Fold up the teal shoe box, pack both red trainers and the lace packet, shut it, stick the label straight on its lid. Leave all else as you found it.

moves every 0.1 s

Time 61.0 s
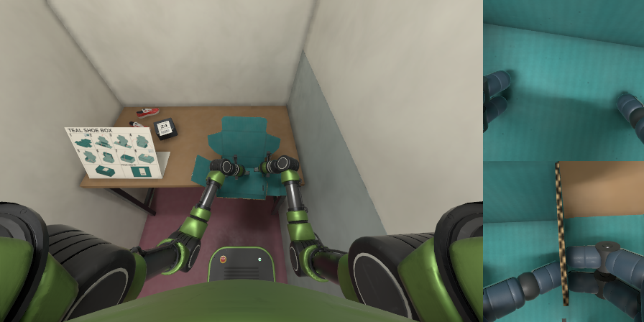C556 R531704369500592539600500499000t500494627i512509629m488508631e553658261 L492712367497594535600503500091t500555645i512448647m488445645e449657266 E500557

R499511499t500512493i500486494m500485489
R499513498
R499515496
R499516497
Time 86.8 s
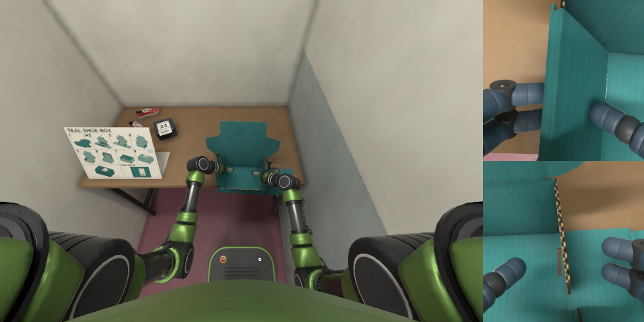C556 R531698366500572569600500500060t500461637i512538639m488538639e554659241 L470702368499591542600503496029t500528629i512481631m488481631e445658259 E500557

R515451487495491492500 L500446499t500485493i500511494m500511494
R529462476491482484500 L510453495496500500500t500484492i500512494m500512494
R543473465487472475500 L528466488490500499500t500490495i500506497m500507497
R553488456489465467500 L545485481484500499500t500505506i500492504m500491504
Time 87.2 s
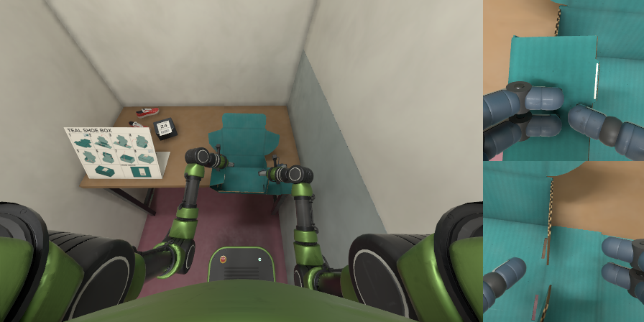C556 R540686359500578563597484520060t500461637i512538639m488538639e554659243 L475688366500593538600502496002t500512621i512492625m488492625e445658262 E500557

R556505453495462462500 L554502477481500499500
R553523453503461460500 L547524479483501499500m500489505
R548537454510460460500 L532546485m500494503
R541546458515461460500 L515562491i500498501m500495503
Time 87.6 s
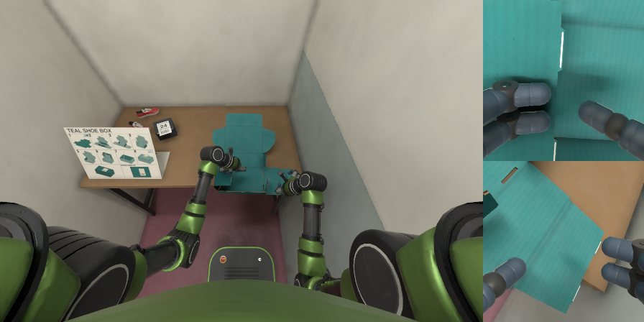C556 R556692345506574567566447553060t500461637i512538639m488538639e552658235 L488695361501597522600501495019t500520629i512482630m488484628e448657267 E500557

R534551461517462461500 L505567495
R522554468517465462500 L499564497499500500500m500491505
R508555477515469463500 L498553499m500495503
R498547485512476469500 L498536500m500497502
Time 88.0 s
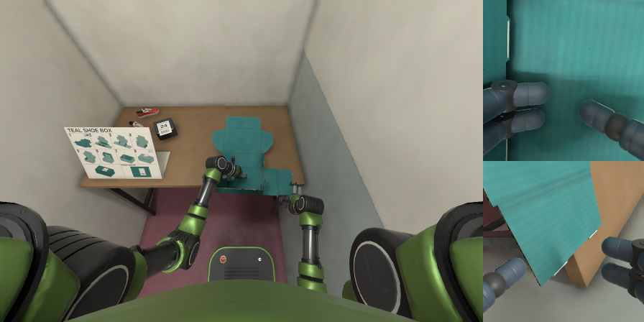C556 R563708337505559581519420557060t500461637i512538639m488538639e548654219 L489714360500598520600501495023t500520629i512481631m488478632e449657266 E500557

R495531491508484479500 Lm500499501
L499509498
Lm500500502
R499503499500499499500
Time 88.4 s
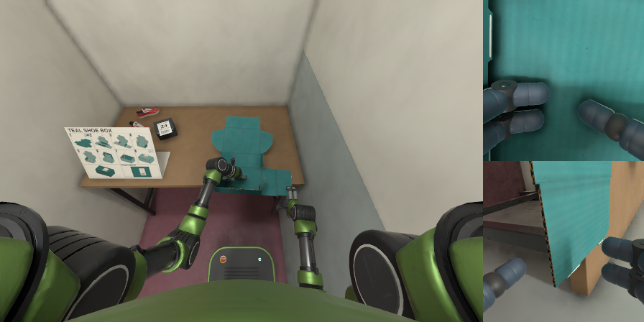C556 R562713336504553584503416553060t500461637i512538639m488538639e550653215 L489716361500598521600501495023t500520629i512481631m488478630e448657267 E500557

Lm500501503
hold
R495503499500501500500 Lt500500501m500502503
R485508499501502500500
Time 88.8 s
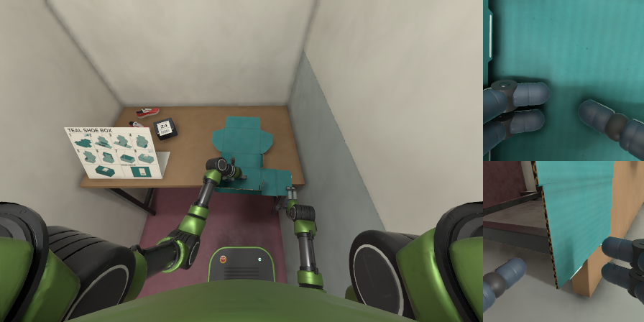C556 R561714336504554584503416554060t500461637i512538639m488538639e550653214 L489716361500598521600501495023t500520629i512481631m488479630e448657267 E500557

R481509505502502500500 Lm500503503
R485504515
R493497522 Lm500503503
R499492524
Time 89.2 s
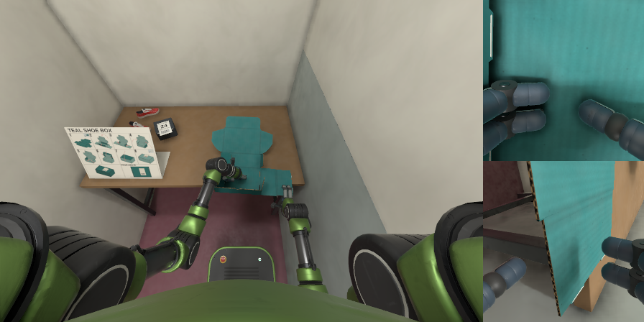C556 R557715340506552585504415552060t500461637i512538639m488538639e553654217 L489716361500598521600501495022t500520629i512481631m488480630e448657267 E500557

R501487519 Lm500503503
R501483511
R500476506
R499469504
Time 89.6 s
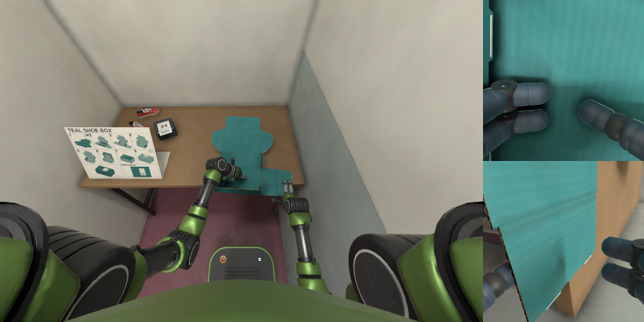C556 R557710344505552585504415552060t500461637i512538639m488538639e553655220 L489716361501598521600501495021t500520629i512481631m488481630e448657267 E500557

R496462507
R492457513 Lm500501504
R487455518499501501500 Lt500501501
R481454521499502502500 Lm500500504
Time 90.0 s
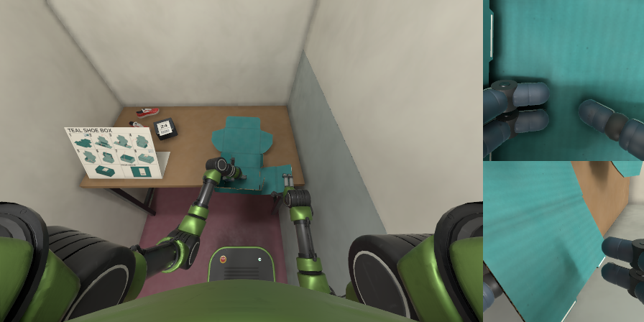C556 R555697348506553585504415553061t500460637i512538639m488538639e554656223 L489716361500598521600501495021t500520630i512481631m488482630e448657267 E500557

R475455521497502504500
R469457519496503504500
R464462517495503506500t500502500
R460467514494504507500 Lm500499504
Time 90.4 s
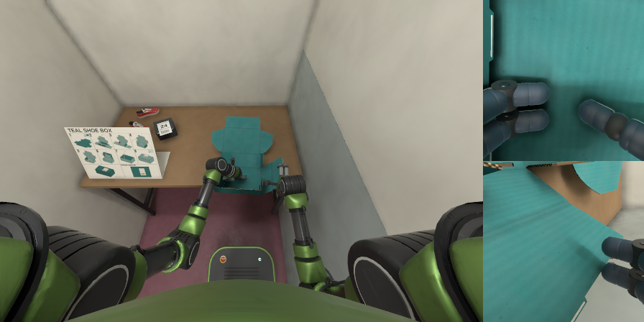C556 R546684353506556582510417556061t500461637i512538639m488538639e556658233 L489716361500598521600501495021t500520630i512481631m488482630e448657267 E500557

R458475512493506510500
R457481511491509513500
R459489511490513517500 Lm500498504
R464495511489518522500i500501500
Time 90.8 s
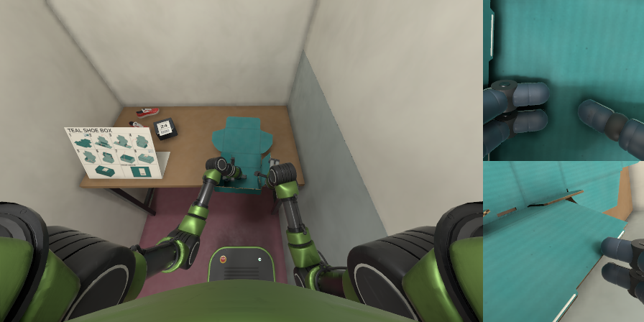C556 R533680357505563577524424561060t500460637i512537638m488538639e555659244 L488715361500598521600501495021t500519629i512481631m488481630e448657267 E500557

R472501511486525527500 L500509497
R480507513483533532500 Lm500499505
R487513515479540536500
R491518518475547540500 Lt500503502
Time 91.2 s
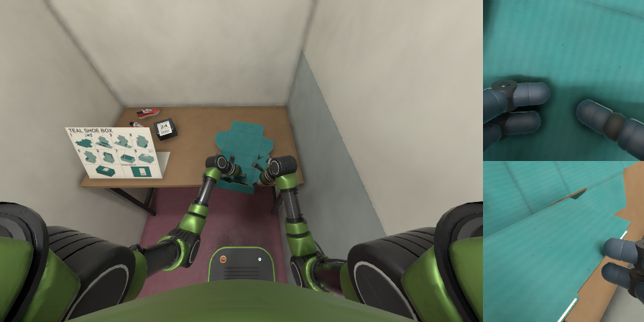C556 R527681359500575566556445562062t500460637i512539637m488538639e552659254 L488712364499597522600502494022t500519629i512481631m488477627e448657270 E500557

R493520519474549541500t500503501i500500503 Lm500504508
R494518517477547538500i500499503 Lm500503510
R493514516480543535500i500496503 Lt500504503m500503512
R497495503504492492500t500503500i500492501 L498504502500500500500t500504503m500502514
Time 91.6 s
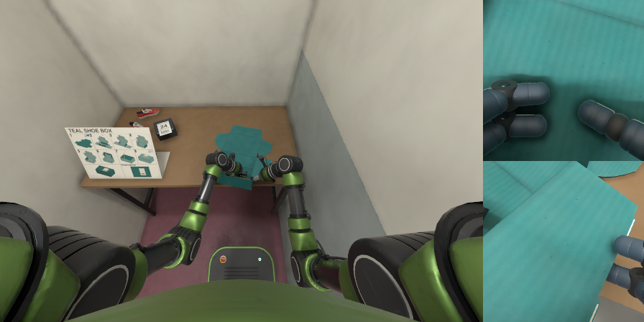C556 R527689359493585552588480544065t500461638i512548640m488538639e552659255 L488709365499597523600503494020t500519628i512481631m488483624e448657271 E500557

R499487502508482483500i500488500 L497505500m500501515
Ri500485499 Lm500497514
R498492498i500483499 Lm500494510
Rt500501499i500482498 Lt500499499m500491508
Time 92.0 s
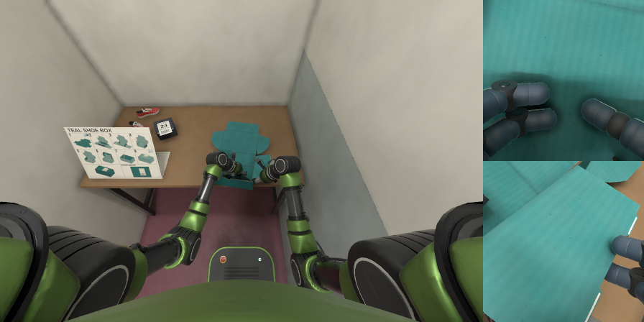C556 R528686357498580560572459557061t500462638i512542640m488538639e554659252 L489709363498598522600503494021t500522631i512481631m488488633e450657269 E500557

Ri500482498 L500503497501500499500m500489507
Ri500488498 Lt500498498m500489505
Ri500490498 L499506499t500498499m500489505
Ri500492498 Lt500498499m500489504
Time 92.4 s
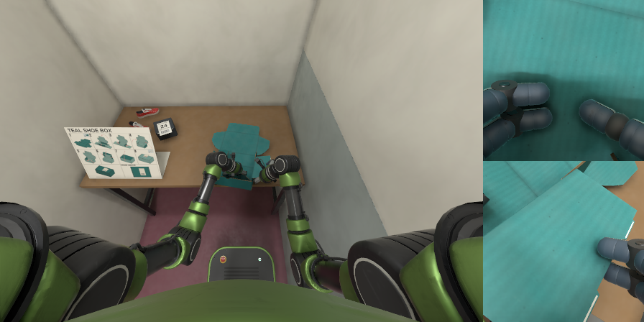C556 R528686358498580560572459557059t500461638i512535639m488538639e553659253 L489708364499598522600503494021t500521630i512481631m488484633e449657269 E500557

Rt500502499 Lm500489504
R504500497i500495499 L499508498m500489504
R509504493i500496500 L499511498m500489504
R514508490i500497500 L499514498m500489504
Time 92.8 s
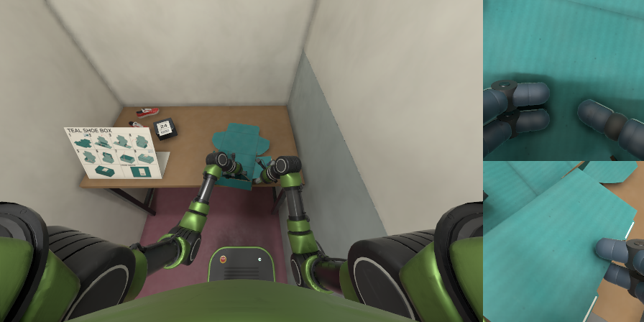C556 R529686357498580560572460556058t500461637i512533638m488538639e553659252 L489709364499598522600503494020t500519629i512481631m488482630e449657269 E500557

R517510488i500498500 L498515498
R518510487i500499500 L498516498m500489505
R519510487i500500501 L498517498
R519510487i500501501 L498518498t500501500m500488507
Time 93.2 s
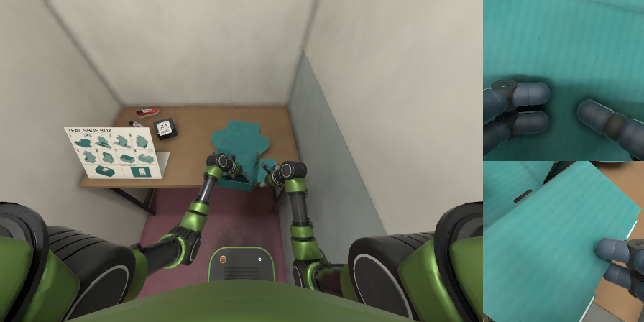C556 R535690353498580560572459556059t500461637i512534638m488539639e554659247 L489712364499598522600503494020t500519629i512481631m488482628e449657270 E500557

R519510487i500501501m500499500 L498519498m500488508
R519509486i500502501 L498518498
R520509486 Lm500488509
R519507483i500501500 Lt500501502m500487509
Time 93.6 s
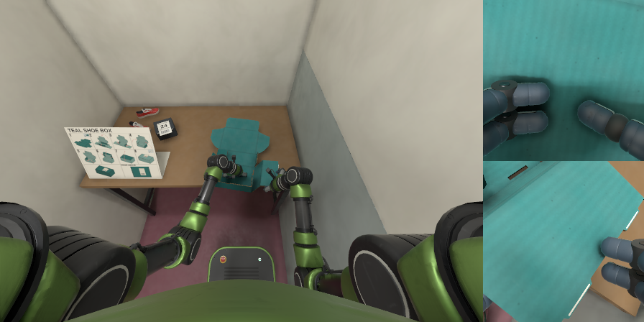C556 R541694349499580560572459556062t500458638i512538639m488538639e554659242 L489714364499597522600503494021t500519628i512481631m488482628e449656270 E500557

R518505477t500505499 Lt500502502m500487509
R516499470 Lt500502502m500487509
R513493463t500501500 L498506498t500500501
R510479465t500499501 Lm500491507
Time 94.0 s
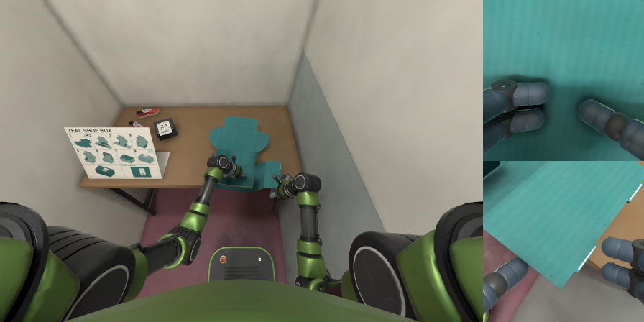C556 R546693340497581559573461557058t500463637i512538639m488538639e553658235 L489715364499597522600503494023t500520630i512481631m488478631e449657270 E500557

R506462473t500498501
R500449487498505501500 Lm500492507
R494443501496511504500 Lm500493506
R488447515492519507500
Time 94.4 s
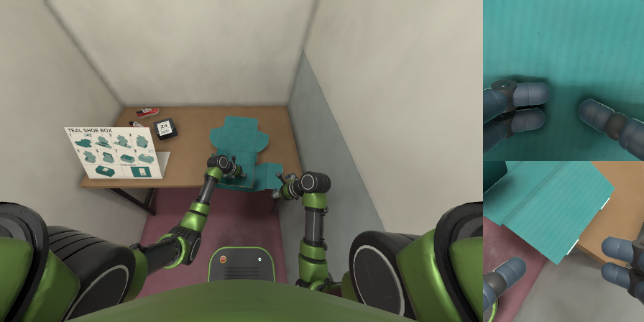C556 R546678336499582557577464553060t500461638i512538639m488538639e552658233 L489715364498597522600503494023t500520630i512481631m488479632e449656270 E500557

R482455527488526510500 Lm500493506
R478464535484531512500 Lt500500499m500494506
R475469539482533512500
R473475544480534512500
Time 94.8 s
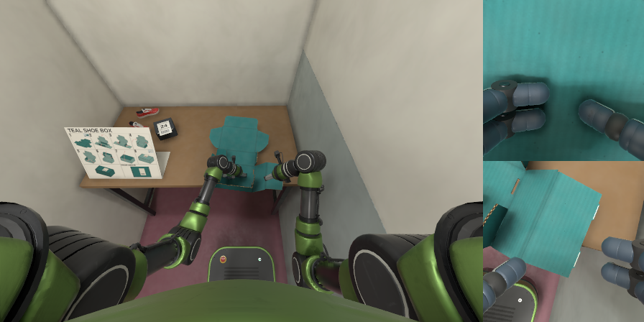C556 R540667346505591542594481529060t500461638i512538639m488538639e554659252 L489715364498597522600503494023t500520629i512481631m488479631e449657270 E500557

R472481548479534512500 Lm500495505
R471493553481530511500
R471508556485525509500
R472520558489520506500 Lm500495505
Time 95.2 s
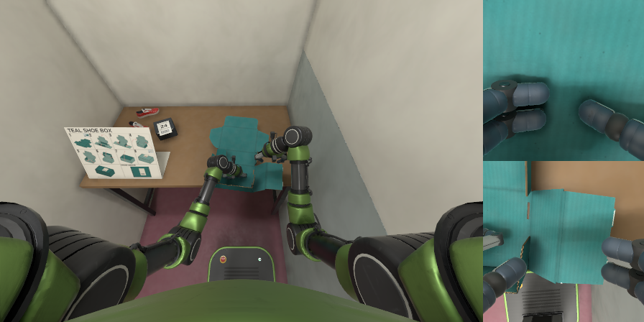C556 R531666362505598521600495501060t500461638i512538639m488538639e552655275 L489715364498597522600503494022t500520629i512481631m488480631e449657269 E500557

R473528559491517505500
R474532559492515504500
R474534559493514504500
R480528547495511503500 Lm500496505
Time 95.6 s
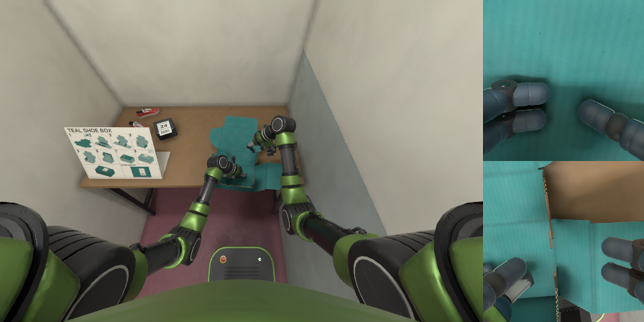C556 R523675380504599511599498485060t500461638i512538639m488538639e549649289 L489715364498597522600503494022t500520629i512481631m488480631e449657269 E500557

R487519530
hold
R499504504501501501500
Lt500500501
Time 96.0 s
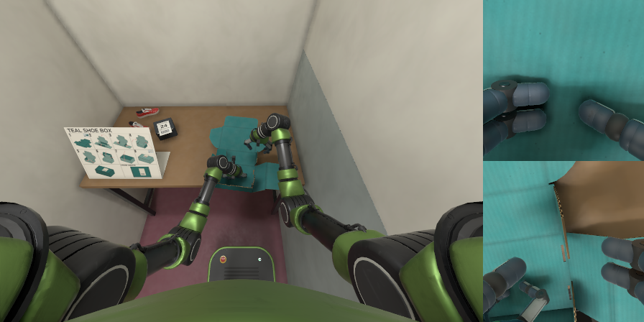C556 R521678385503600509598499481060t500461638i512538639m488538639e548646295 L489715364498597522600503494022t500520629i512481631m488480631e449657269 E500557

Lm500496505
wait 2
Lm500497505
R501500499
hold
Lm500497504
R501499499
Lm500498504
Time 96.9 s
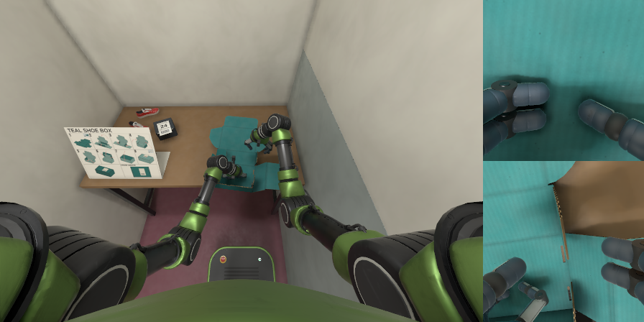C556 R521679385502600509598500481060t500461638i512538639m488538639e548647294 L489715364499597522600503494022t500520630i512481631m488480631e449657269 E500557

hold
Lt500501500
R500503501t500505493i500495493m500495493
R498516505500498500500 L500507498
R497529509500497500500t500504493i500496493m500496493 L500508498m500498504
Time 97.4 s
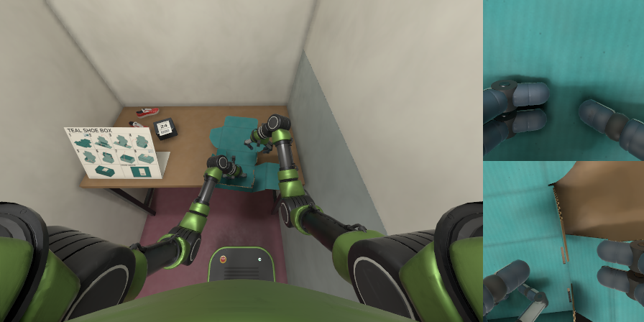C556 R521681386502600509598500481050t500466632i512533633m488533633e548647295 L489715364499597522600503494022t500520629i512481631m488480631e449657269 E500557

R496539512501496500500t500504497i500496497m500496497 L500509498
R497541512501496500500t500505499i500495499m500495499 L500510498
R498538508 Lm500499504
R499533504501498500500t500506500i500495500m500495500
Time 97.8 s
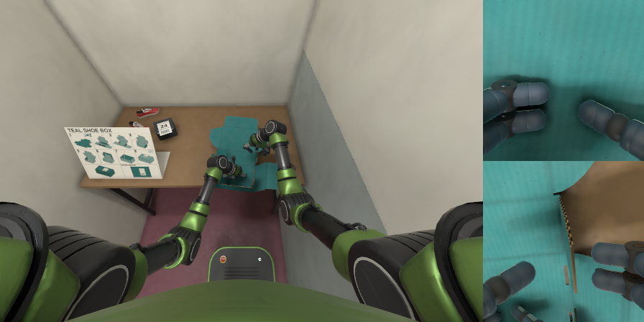C556 R520693390502599510599500485041t500470630i512528631m488528631e548646296 L489716364499597522600503494022t500520629i512481631m488480630e449657270 E500557

R500529501t500506500i500495500m500495500
R500525500t500506500i500495500m500495500 Lt500500502
R500517500t500506500i500495500m500495500
Rt500506500i500495500m500495500
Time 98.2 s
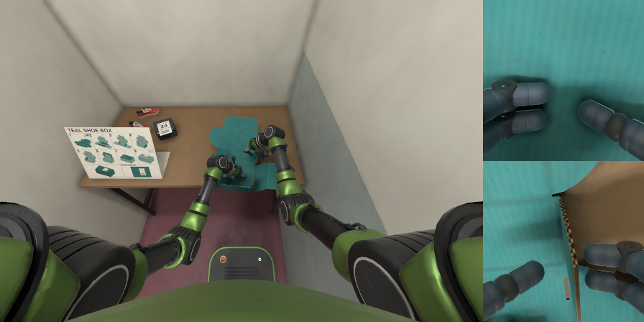C556 R520700390502599510599500486028t500478630i512523631m488523631e548646296 L489716364499597522600503493022t500520629i512481631m488480630e449657270 E500557

Rt500506500i500495500m500495500 Lt500501502
R500501500t500506500i500495500m500495500
Rt500506500i500495500m500495500 Lm500500505
Rt500506500i500495500m500495500
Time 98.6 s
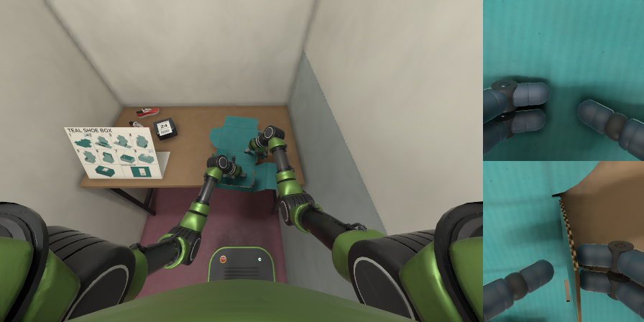C556 R520701390502599511599500486015t500485630i512517631m488517631e548646296 L489716364499597522600503493022t500520629i512481631m488479630e449657270 E500557

Rt500506500i500495500m500495500 Lm500501505
Rt500506500i500495500m500495500 Lm500501504
Rt500506500i500495500m500495500
Rt500506500i500495500m500495500 Lm500501504
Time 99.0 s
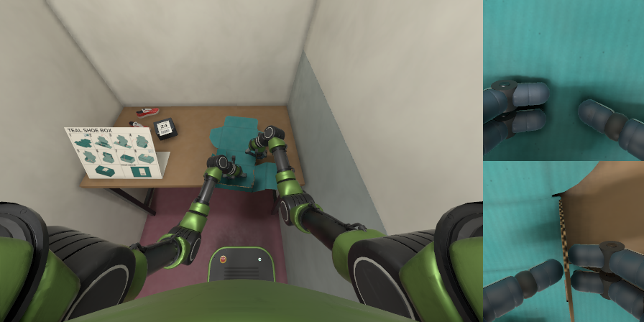C556 R520701390502599511599500486004t500491630i512512631m488512631e548646296 L489715364499597522600503493022t500520629i512481631m488480631e449657270 E500557

Ri500495500m500495500 Lt500502502
Rt500501499i500499499m500499499
Rt500507494i500495496m500495496
Rt500514488i500490493m500490493 Lm500502504
